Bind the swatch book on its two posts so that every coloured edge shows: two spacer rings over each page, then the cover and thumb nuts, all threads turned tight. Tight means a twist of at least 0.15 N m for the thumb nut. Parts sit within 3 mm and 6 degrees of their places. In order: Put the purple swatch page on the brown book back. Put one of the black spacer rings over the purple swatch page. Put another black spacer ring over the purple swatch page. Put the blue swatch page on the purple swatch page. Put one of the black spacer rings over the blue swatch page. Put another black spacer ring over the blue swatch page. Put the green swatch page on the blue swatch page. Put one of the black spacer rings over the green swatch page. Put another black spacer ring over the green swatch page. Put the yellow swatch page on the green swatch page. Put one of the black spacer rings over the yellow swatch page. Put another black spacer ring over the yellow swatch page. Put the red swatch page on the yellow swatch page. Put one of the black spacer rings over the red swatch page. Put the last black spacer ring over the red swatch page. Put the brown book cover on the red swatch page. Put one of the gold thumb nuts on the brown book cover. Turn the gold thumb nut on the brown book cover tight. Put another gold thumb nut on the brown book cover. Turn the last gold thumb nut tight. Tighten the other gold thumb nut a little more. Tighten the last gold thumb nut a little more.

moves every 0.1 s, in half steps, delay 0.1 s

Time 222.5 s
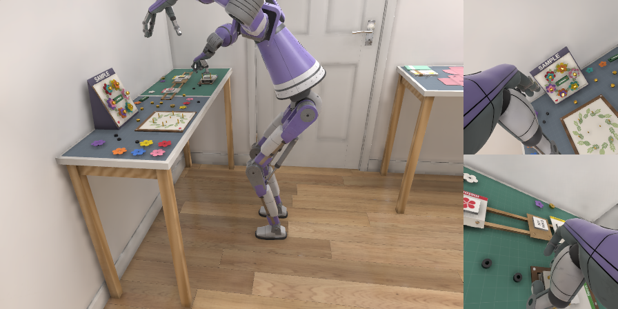C529 R450620718496600502417496556028t516517606i516577608m507544574r490540566e521560759 L436541571500600500599500484096t515512623i521394624m504394625r487393622e510518516

R498552500500480500500
R498536500500490502500
hold
hold
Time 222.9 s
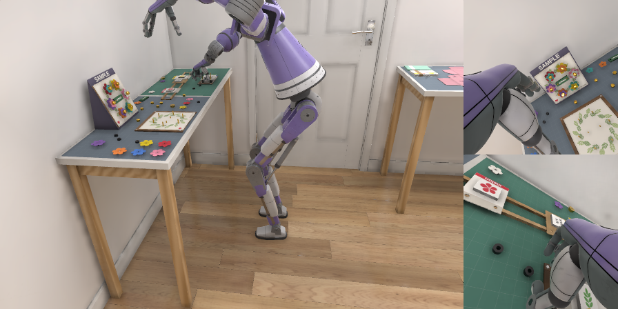C529 R449630718496600502409496542028t516517606i516577608m507544574r490540566e524562759 L436541571500600500599500484096t515512623i521394624m504394625r487393622e510518516

R502500500500500500500
Rt500501500i500498500
R500502498t501507500i501495500
R496506496t502509500
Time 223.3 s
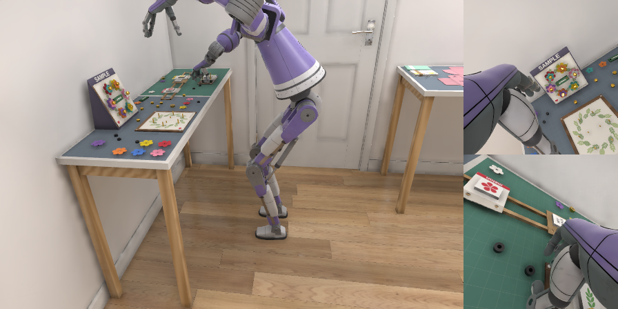C529 R449631718495600502409495541027t516517607i516576608m507544574r490540566e524562759 L436541571500600500599500484096t515512623i521394624m504394625r487393622e510518516

R496508496t501504500i501495500
R496510496i500495500
R499510494t500499500i500495500
R499510494t500501500
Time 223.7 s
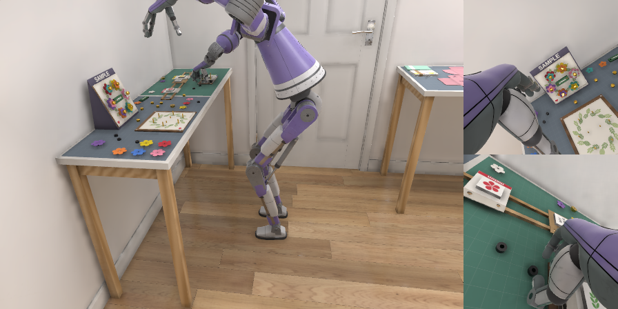C529 R448632717496600502409495542018t517524607i517570608m507544574r490540566e523563759 L436541571500600500599500484096t515512623i521394624m504394625r487393622e510518516

R498510498t500503500e492500499
R498510500t500501499i500498499
R500510500t500501500i500499500
R500510498i500499500
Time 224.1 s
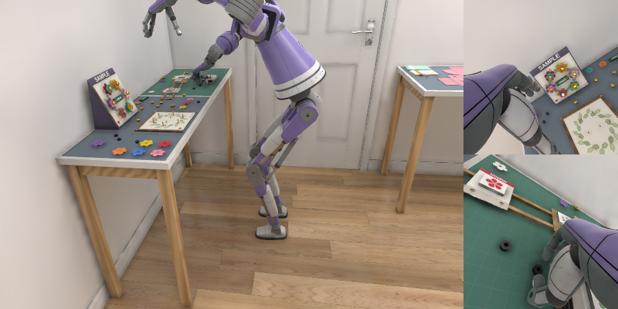C529 R448634716495600502409495541014t517525606i517566608m507544574r490540566e521564758 L436541571500600500599500484096t515512623i521394624m504394625r487393622e510518516

R500510500t500503499i500497499m500500499r500500499
R500510500t501502500i500501500m500500501r500500501
R500508500
Rt500500501r500500501
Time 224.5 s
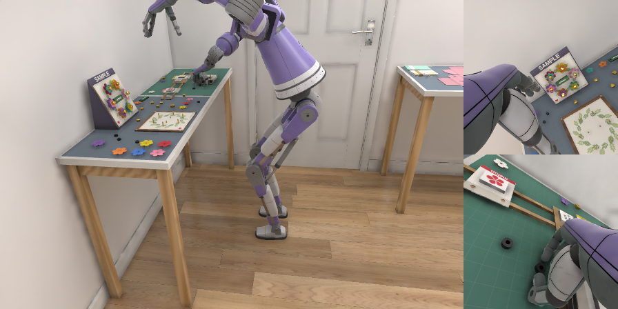C529 R448636716495600502409495542011t517527606i518564607m507544573r490540566e521565758 L436541571500600500599500484096t515512623i521394624m504394625r487393622e510518516

hold
R500502500
Rt500501500i500499500
Rt500505500i500495500
hold
Ri501495500
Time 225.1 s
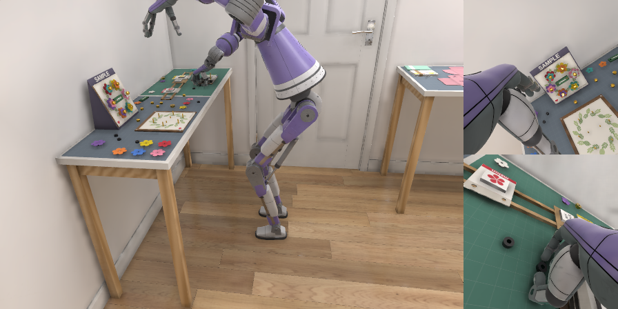C529 R448637716496600502409495541009t517530606i518564608m507544574r490540567e521565758 L436541571500600500599500484096t515512623i521394624m504394625r487393622e510518516

Ri501495500
Ri501495500
Rt501498500i500499500
Rt501500499i500499498m500500498r500500498
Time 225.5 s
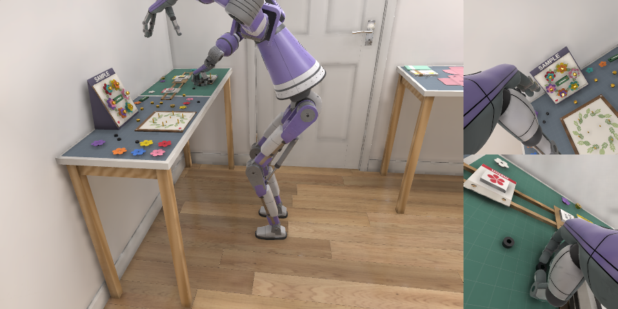C529 R448637716495600502409495541004t517532606i519559608m507544575r490540567e521565758 L436541571500600500599500484096t515512623i521394624m504394625r487393622e510518516

Rt501502499i500498498m500500497r500500497
Rt500504499i500497499m500500497r500500497
Rm500500497r500500497
Ri501496499m500500497r500500497
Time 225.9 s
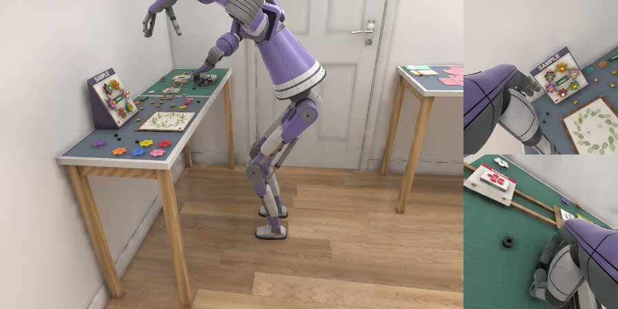C529 R448637716496600502409495541004t518533605i518559607m507544572r490540564e521565758 L436541571500600500599500484096t515512623i521394624m504394625r487393622e510518516

Rm500500497r500500497
Rm500500497r500500497
Rm500500497r500501497
hold
